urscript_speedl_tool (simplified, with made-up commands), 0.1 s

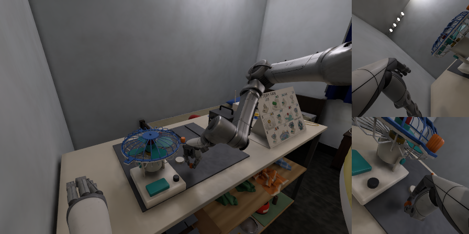R 64 464 560, 0 100 0, -72 0 69, 2, tips 16 37 133, 17 64 135, 7 48 74, -11 44 66. L -215 351 263, -60 59 55, 24 78 -58, 104, tips 9 10 133, 25 -112 135, 7 -113 135, -11 -113 131. Base. Camera 507, 0 39 92, 100 1 0

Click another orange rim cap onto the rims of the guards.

right: speedl(in_tool([0.000, 0.000, -0.220, 0.00, 0.00, 0.00]), a=5)
right: rq_move(255)
right: set_thumb([0.000, 0.000, 0.000])
right: set_index([0.000, 0.000, 0.000])
right: set_middle([0.000, 0.001, -0.010])
right: set_ring([0.000, 0.005, -0.010])
left: speedl(in_tool([0.000, 0.000, 0.000, 0.00, 0.00, 0.00]), a=5)
left: rq_move(0)
left: set_thumb([0.000, 0.000, 0.000])
left: set_index([0.000, 0.000, 0.000])
left: set_middle([0.000, 0.000, 0.000])
left: set_ring([0.000, 0.000, 0.000])
set_base([0.000, 0.000, 0.00])
